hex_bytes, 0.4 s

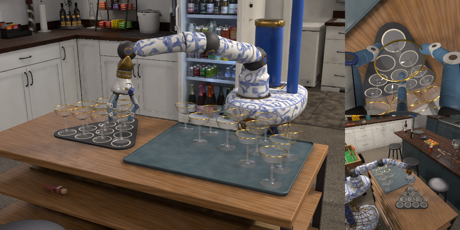R -217 509 1571, -17 98 -11, -98 -16 6, 73, tips 0 -45 146, 37 21 146, -40 22 146. Base. Camera 633, -1 31 95, 100 2 0

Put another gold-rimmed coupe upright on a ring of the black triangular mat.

7F27E987B80080080097C800800800800800800800800800800800800
